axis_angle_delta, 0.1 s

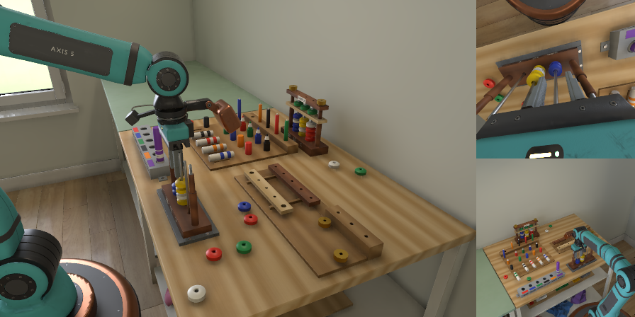R 423 -137 861, 0 1 -100, 19 98 1, 38. Base. Camera 135 -838 1258, 49 74 -45, 83 -56 -1

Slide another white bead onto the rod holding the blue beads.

position: 0.0 -0.1 0.7
base: 0.0 0.0 0.0
